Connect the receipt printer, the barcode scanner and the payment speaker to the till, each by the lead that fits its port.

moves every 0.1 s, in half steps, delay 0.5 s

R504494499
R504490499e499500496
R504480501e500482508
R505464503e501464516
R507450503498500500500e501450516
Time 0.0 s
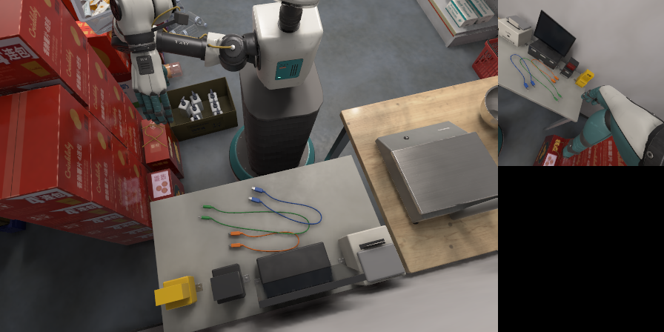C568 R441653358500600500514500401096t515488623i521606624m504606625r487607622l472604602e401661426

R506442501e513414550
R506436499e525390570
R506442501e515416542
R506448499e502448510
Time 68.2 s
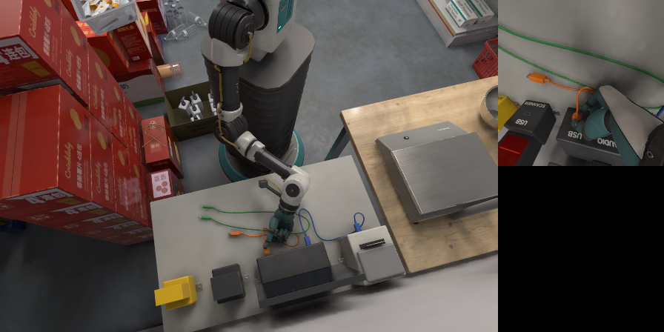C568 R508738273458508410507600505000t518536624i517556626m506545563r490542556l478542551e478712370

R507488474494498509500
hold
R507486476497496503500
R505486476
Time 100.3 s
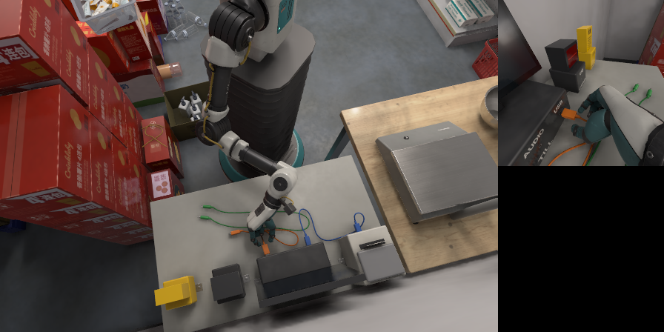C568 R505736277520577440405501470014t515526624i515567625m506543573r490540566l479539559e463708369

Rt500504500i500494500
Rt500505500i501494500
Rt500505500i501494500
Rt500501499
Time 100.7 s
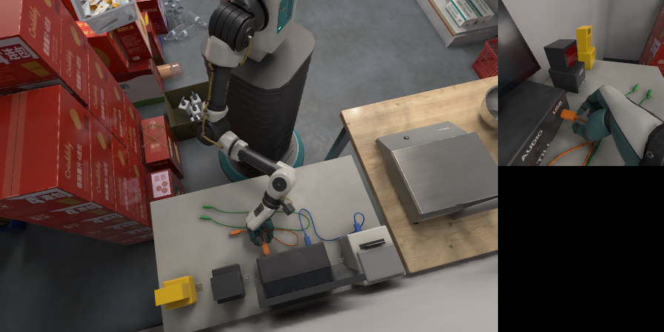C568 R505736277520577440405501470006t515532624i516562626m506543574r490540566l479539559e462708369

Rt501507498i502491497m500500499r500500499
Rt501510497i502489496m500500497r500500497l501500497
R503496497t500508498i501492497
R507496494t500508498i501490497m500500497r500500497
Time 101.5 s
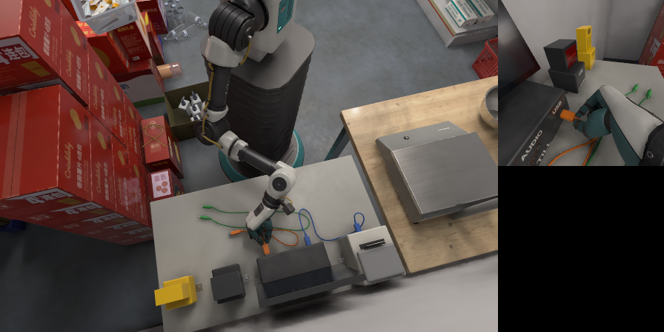C568 R504736277520577440405501470000t515537624i517555626m506543572r490540564l479539558e462708369

Rt502511497i502487496m501500497r500501497l501501498
Ri502486495m501500497l500501498
Rt503514496i503483494m500501498r500501498
R510494490t504524490i505473488
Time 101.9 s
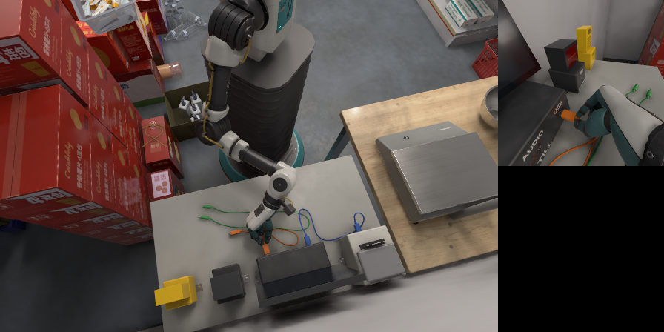C568 R505736277519578440405501470000t514538624i516555626m506543569r490540561l479539555e463708368

R514494489t505531485i507466482l500501500
R514492487i507465482m500501499r499501499l500501499
R515492485
R515494483
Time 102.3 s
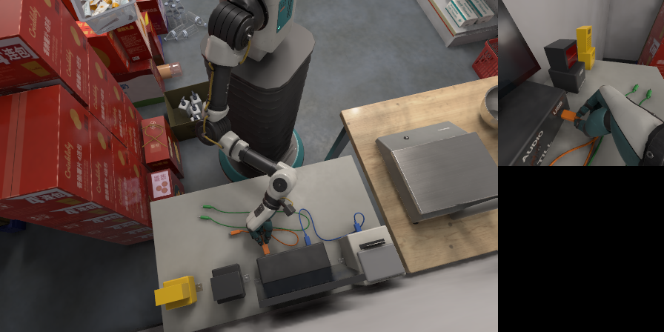C568 R505736276519578440405501470000t513538624i516555626m507543565r490541557l479541552e463708368

R515496483m500500499
R515496483
hold
R515494483
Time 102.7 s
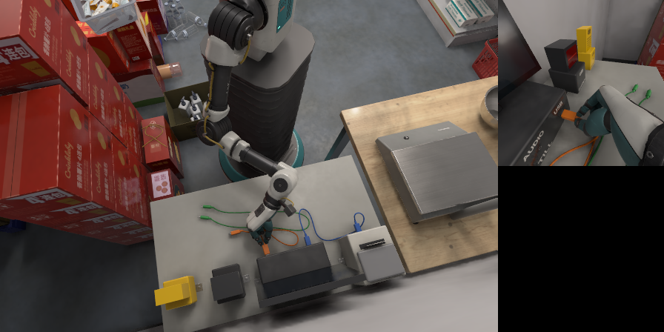C568 R505736276519578440404500471000t513540624i516555627m506545564r490542556l478542551e464708368

hold
Rt506531484i508462480
R519494482t506532483i508461478
R523494481t507532483
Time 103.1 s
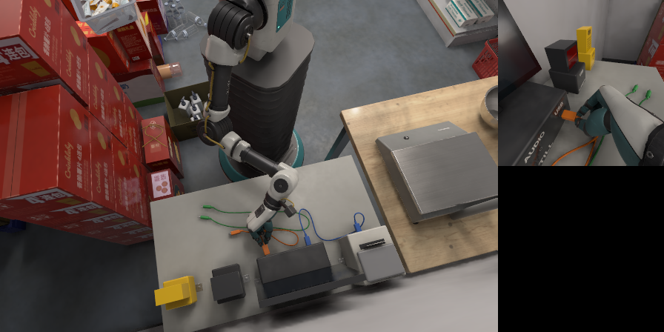C568 R505736276518578440404500471000t513541624i516556627m506545563r490543556l478542551e465708367

R524494480t507532483
R519494482
hold
hold
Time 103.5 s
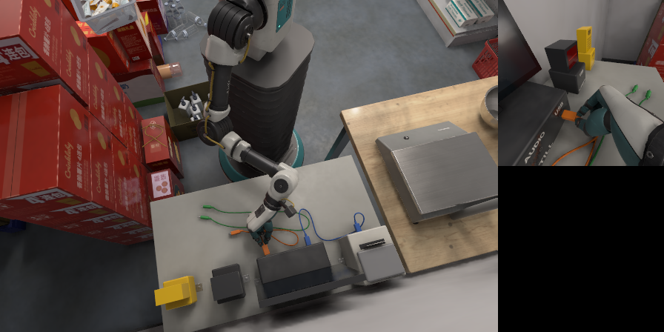C568 R505736276518578440404500471000t512541623i516556627m506545563r490543556l478542551e465708367

R512494487
R507496494
R502498500
R499498504
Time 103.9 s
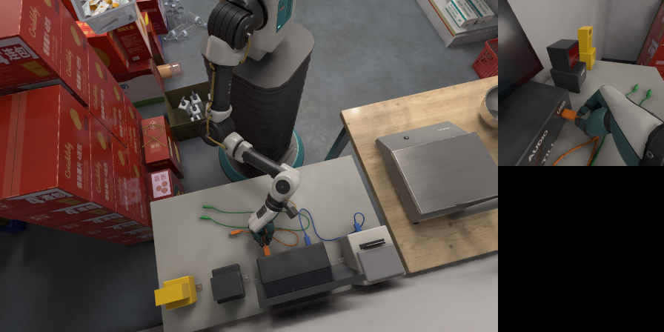C568 R506736275518578440404500471000t513541624i516556627m506545563r490543556l478542551e467708367

hold
hold
Ri508462479
Rt503523489i505472486m500499503r500499502l500499501
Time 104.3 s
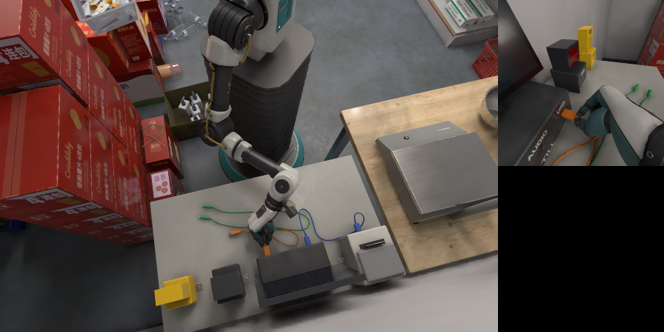C568 R506736275519578440404501471000t514541624i516556627m506545563r490543556l478542551e466708367

Rt501504497i501493496m500499506r500499504l501498503
Rt500490500i499508499m500498508r500498508l501498507
Rt500488501i499511499m500500505l500499504
Rt500488501i499511499r500499505
Rt500495501i499508500m500500502l500500502
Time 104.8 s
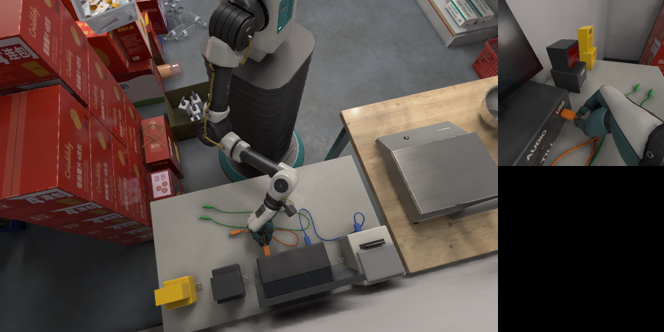C568 R506736276520577440405501470000t515540624i516555627m506545563r490542557l478542551e464708368

Ri499502500m500500502
R499496504i500500501m500500502
R497484513m500500502l501500501
R493468526i500499500
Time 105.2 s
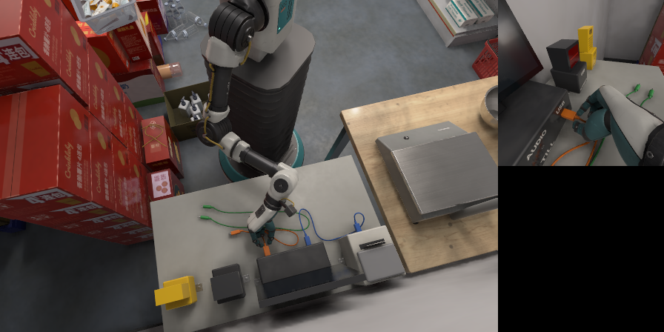C568 R506736276520577440405501470011t515529624i515565625m506544571r490540565l478540557e464708368

R488448541500498502500
R487434552501496506500
R487440544507490515500
R490458531511484524500
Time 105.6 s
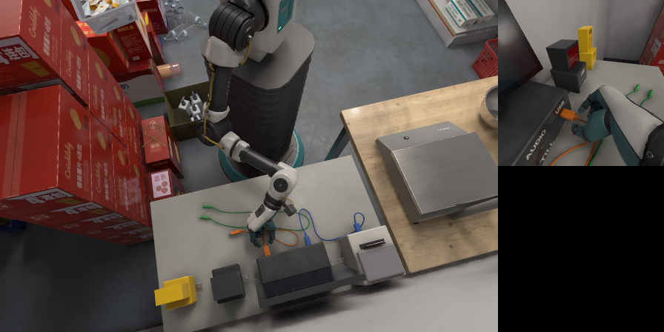C568 R505735277520577440405501470013t515527625i515567626m507543573r490540566l478539559e463708368

R495476515514480528500
R498484511515478530500
R499490506515478530500
R499492504513478530500
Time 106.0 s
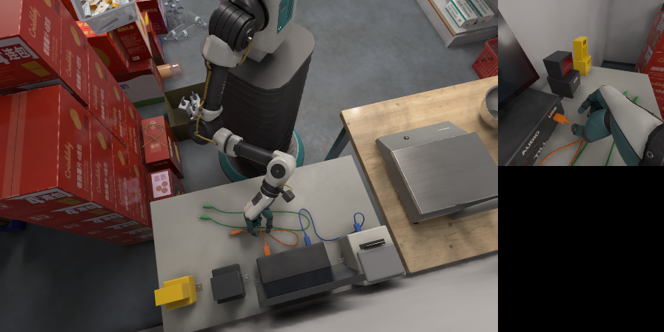C568 R503725285519578441405498467013t515527625i515567625m507543574r490540566l479539559e456706368

R498494502512480528500
R498496502515478530500
R498498502515478530500
R498498500514478528500
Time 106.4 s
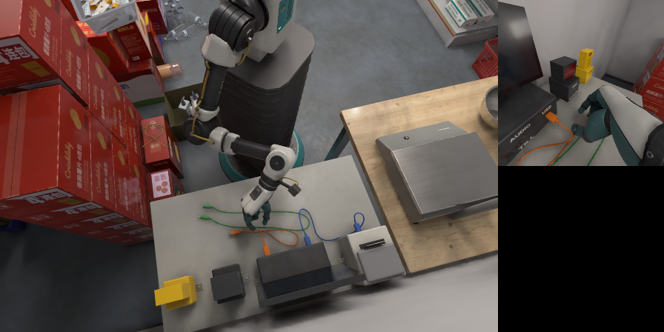C568 R501721288510587451413484453013t515527625i515567625m507543574r490540566l479539559e453704367

R500498500514480528500
R500498500515480530500
R500500502515478530500
R500500502514478528500
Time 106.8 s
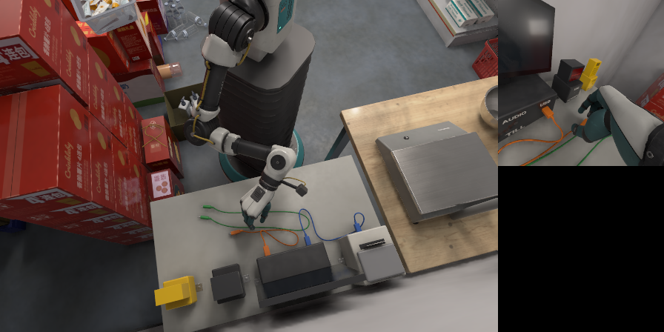C568 R499721289497592462428471436013t515527625i515567625m507543574r490540566l479539559e454704366

R500500500516478527500
R500500500516480527500
R498502500515480530500
R498504500515478530500
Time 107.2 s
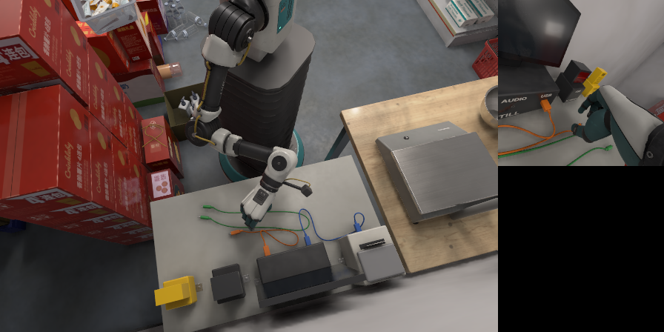C568 R498721289482594470446466423013t515527625i515567625m507543574r490540566l479539559e456704366

R500502500516478527500
R500502500516478527500
R498504502514480528500
R498504502514480528500
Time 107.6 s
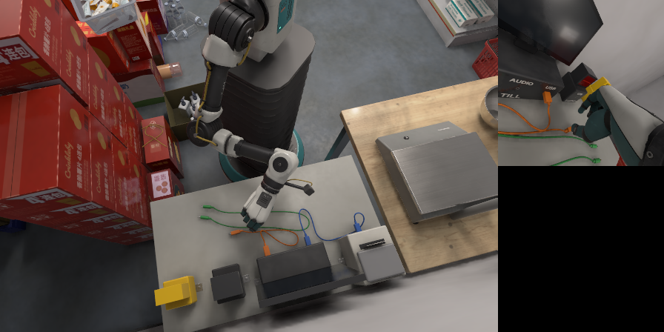C568 R498721289470592476462466414013t515527625i515567625m507543574r490540566l479539559e457704366

R498504500516480527500
R498504500516478529500
R498508500516478529500
R496510501516480527500
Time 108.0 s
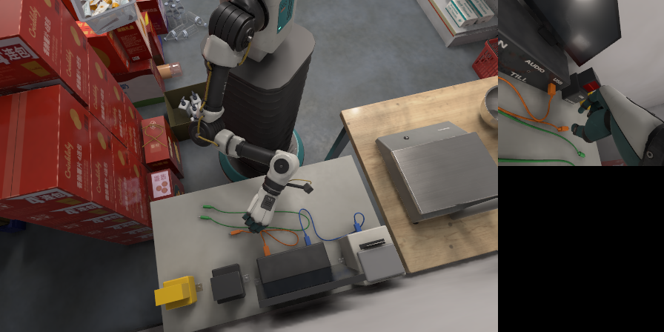C568 R496723289452586481486471405013t515527625i515567625m507543574r490540566l479539559e459706367

R494512501516480527500
R494516501514480528500
R492526500514480526500
R487530499513484522500
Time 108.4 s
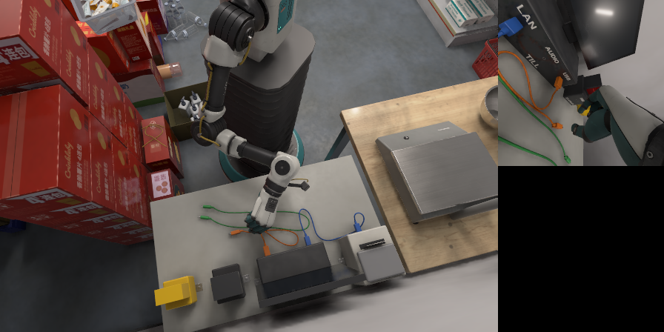C568 R495724289438577482506482402013t515527625i515567625m507543574r490540566l479539559e460707368

R487530499509490514500
R489526498
R492522500
R494516499
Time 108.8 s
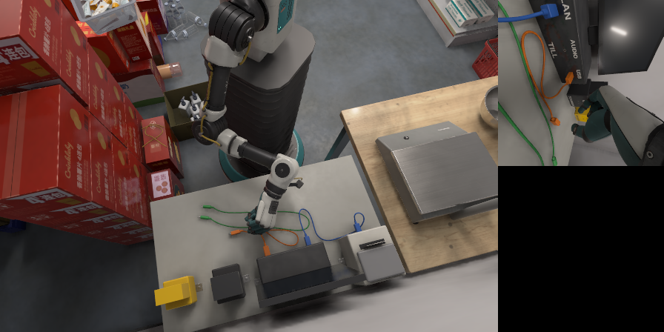C568 R493728289427566480522495403013t515527625i515567625m507543574r490540566l479539559e460708370

R496510501
R498506500
R500502500
hold
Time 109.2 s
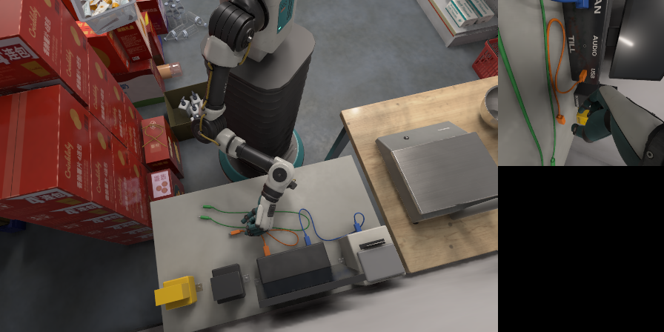C568 R490734288424562480526501404013t515527625i515567625m507543574r490540566l479539559e459708371

hold
hold
hold
R502496502
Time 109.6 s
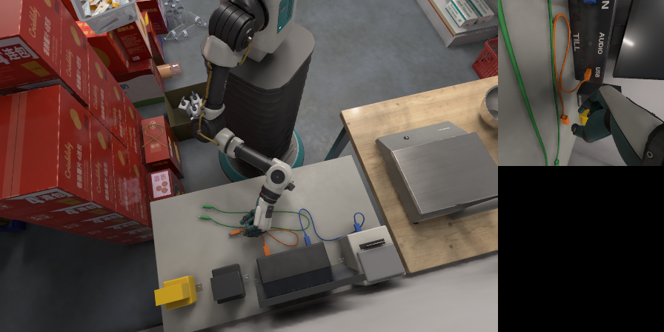C568 R489736288424562480526500404013t515527625i515567625m507543574r490540566l479539559e458708372

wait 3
R494510499
R487522497
R482528494
R483526496
R485522497
R489516498
R494512499
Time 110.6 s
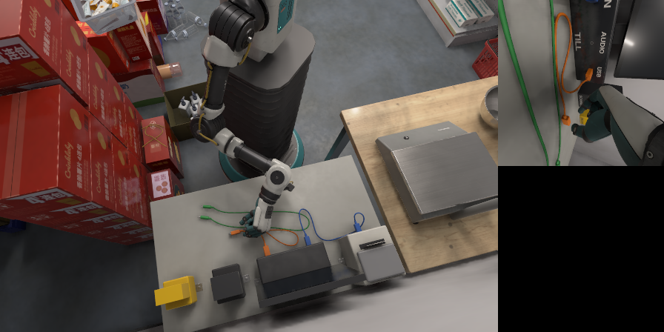C568 R488738287424562480526500403013t515527625i515567625m507543574r490540566l479539559e458708372

R496508501
hold
hold
Rt500506499i500495500
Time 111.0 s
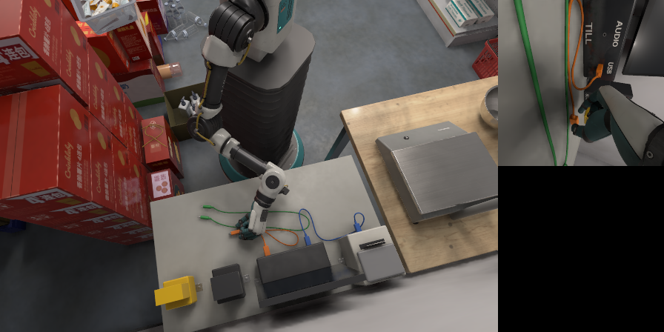C568 R485744286424562480526500403013t515527625i515567625m507543574r490540566l479539559e456707372

R500498500
Rt501506500i501495500
Rt501504500i501495500
Rt501504500i501495500
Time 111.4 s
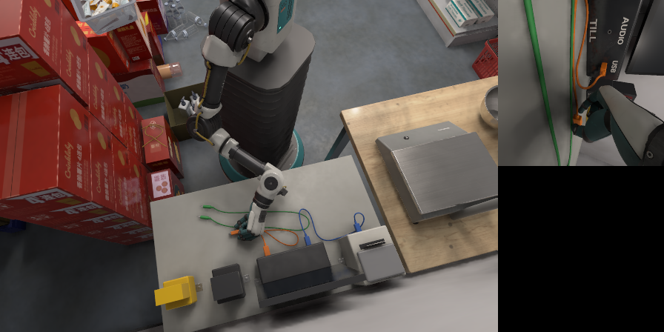C568 R484745286424562480526500404012t515528625i515567625m507543574r490540566l479539559e455707373

Rt500505500i500495500
Rt501502499i500498499
Rt501508498i501492498m500500499r500500499
Rt502514495i502486495m500500497r500500497l500500497
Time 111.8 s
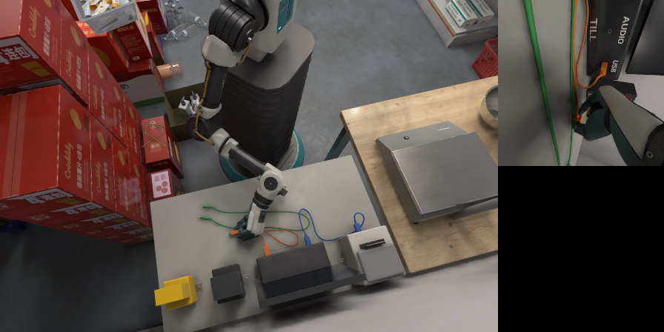C568 R484745286424562480526500404003t515534625i516560626m507543574r490540566l479539559e455707372

Rt502517495i503484495
R502496502m500500497r500500497
R505486503m500500497r500500497l501501498
R507474503i502484494m500500497l501501498
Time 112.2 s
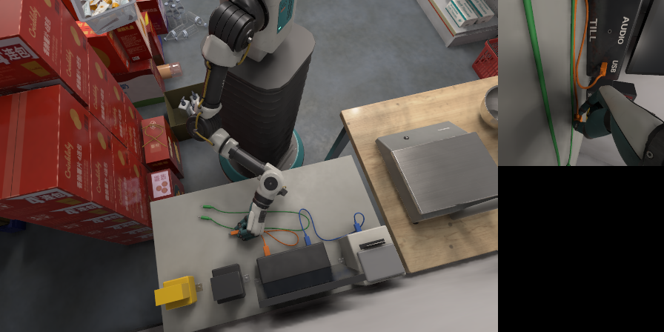C568 R484745286424562480526500404002t514534625i516559626m507543574r490540566l479539559e455707372

R509462504m500500497r500500497l501501498
R513456503m500500497l500500498
R513456503m500500497r500501497l500500498
R511462504
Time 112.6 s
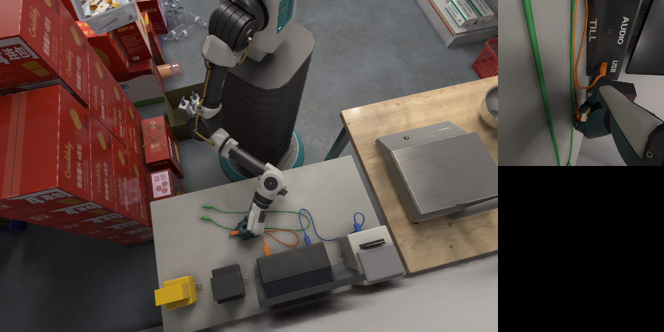C568 R484744286424562480526500404000t514536624i517558626m507544570r490540562l479540556e455707372

R507476503m500500497r500501498l500501498
R504488501
hold
Rm500501499r500502499
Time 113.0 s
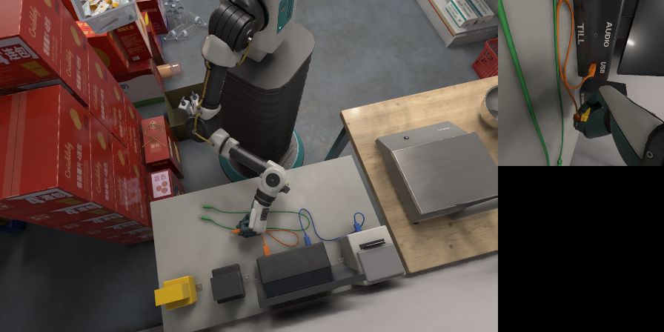C568 R486737287424562479526500404000t514536625i517558626m507544566r490540559l479541553e455706370

R500498502500498502500t503518493i502481492
R497496503506490509500t504524490i504475489
R492494502512480518500t504525490
R488492501515474521500i505475489
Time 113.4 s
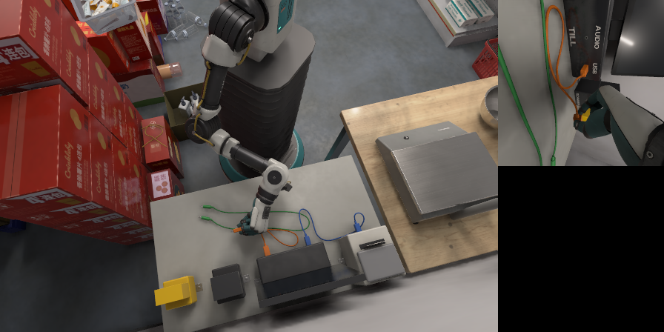C568 R487734287424562480526500404000t514536625i517558626m507544563r490541557l478541551e455705369

R486492503515474523500
R486492503515474523500
R488492503515474523500
R488492503516474525500
R488492503518474525500
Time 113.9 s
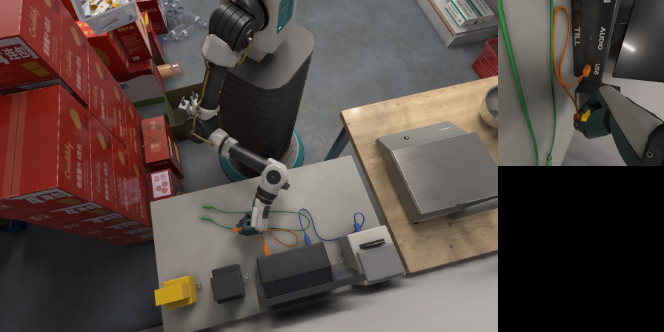C568 R485733287421557475535508407000t514537624i516557626m507545563r490543556l478541551e451704369

R488494503515474523500
R488494503515474523500
R488494503516476525500
R488492503516476525500
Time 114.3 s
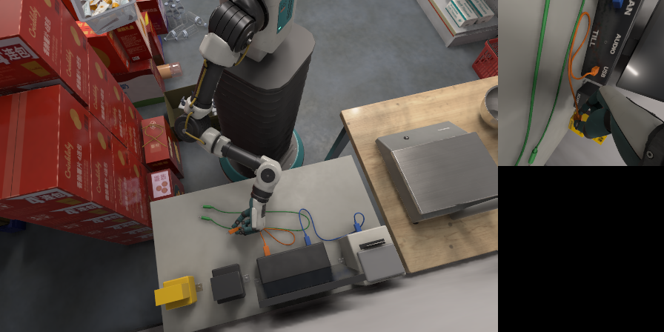C568 R482732286418546466549525417000t514536624i516557626m507545563r490543556l478541551e445700368

R488494503516476525500
R490494500516474525500
R490494502514476526500
R488494503514476526500
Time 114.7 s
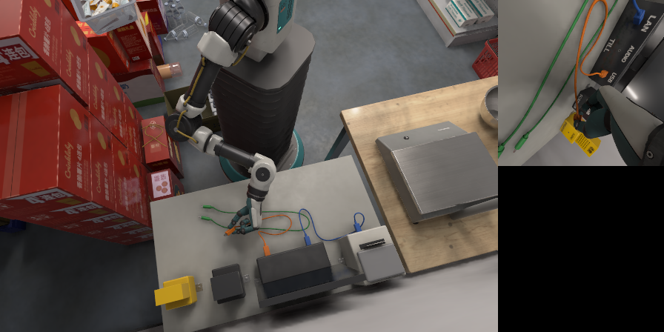C568 R480731286418537456557541429000t514536624i516557626m507545563r490543556l478541551e440695366

R490494502516476525500
R490494500516476527500
R490494500514476528500
R490496500514476528500
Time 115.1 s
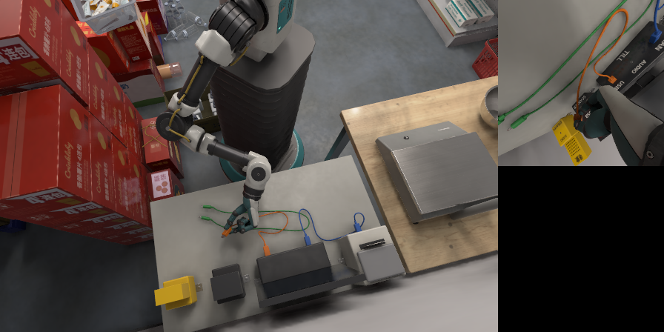C568 R477729286422527444559561447000t514536624i516557626m507545563r490543556l478541551e434688363

R492496500514476528500
R491496498514478528500
R491496498514478528500
R493498495514478528500
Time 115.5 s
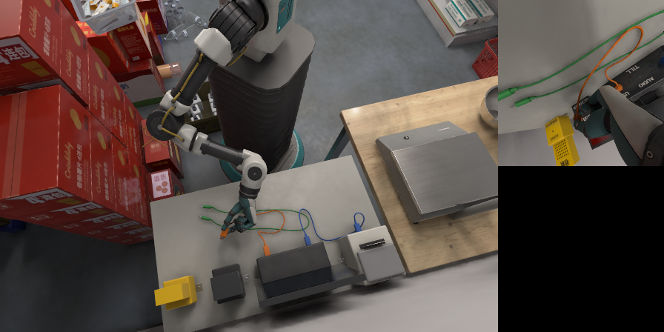C568 R475729286427520435554575462000t514536624i516557626m507545563r490543556l478541551e431682360

R494500493514478528500
R493502487514478528500
R493506479514476528500
R496512470514476526500t503525489i505475488
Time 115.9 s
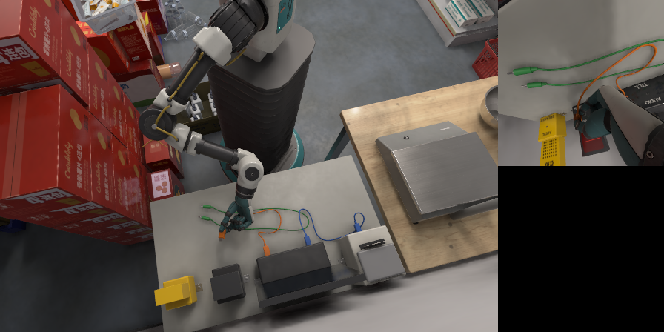C568 R472728285437512423541589481000t514536624i516557626m507545563r490543556l478541551e427673356

R500518463510482518500
R505520456506488509500
R508518461
R510516469500498502500
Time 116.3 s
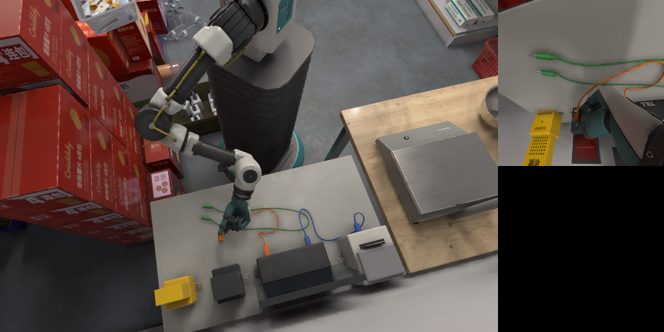C568 R471728282449509415524597496000t514536624i516557626m507545563r490543556l478541551e427670354

R510512479
R507508486
R506506491
R505504493
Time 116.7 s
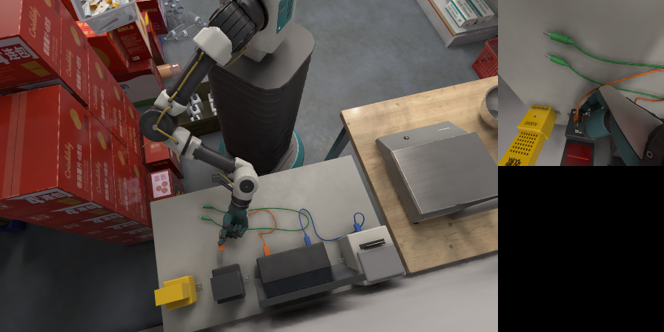C568 R471733274458509410513599504000t512537624i516557626m507545563r490543556l478541551e431679357

Rt507525490
hold
R502498502
hold
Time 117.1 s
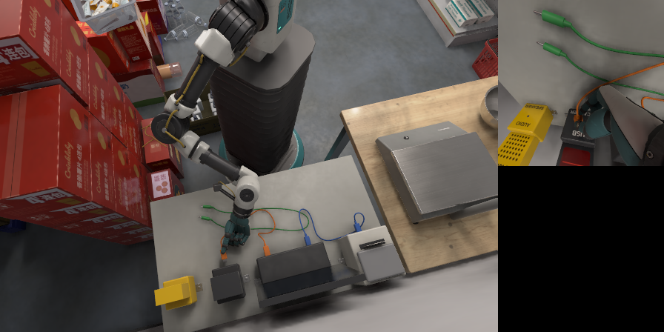C568 R472736269458509410513599504000t511537624i516557626m507545563r490543556l478541551e435686359

R502498502500500498500
R502500498494502491500
R503502493490502484500
R503502495491502486500
